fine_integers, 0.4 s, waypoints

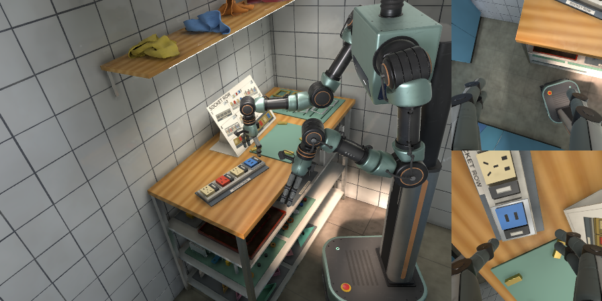R 551 -194 89, 1 -1 -100, 56 -83 1, 91, tips 0 -55 145, 12 53 146, -12 54 147. L 383 251 216, 30 0 -96, -35 -93 -11, 126, tips 0 75 145, 12 -74 147, -12 -74 147. Base. Camera 409 1145 1011, 17 -81 -56, -98 -10 -15
55077,-19407,8851,29879,9243,23,9096,0,-5453,14539,1152,5335,14645,-1152,5372,14654,38345,25112,21615,-30019,5664,-4551,12610,0,7513,14545,1151,-7407,14654,-1152,-7408,14654,0,0,0

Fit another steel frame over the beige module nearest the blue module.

55210,-19620,8728,29911,9250,26,9154,0,-5476,14536,1151,5373,14642,-1151,5424,14647,38500,24856,21627,-29991,5665,-4510,12610,0,7516,14543,1152,-7410,14652,-1151,-7410,14652,1081,-987,-1935
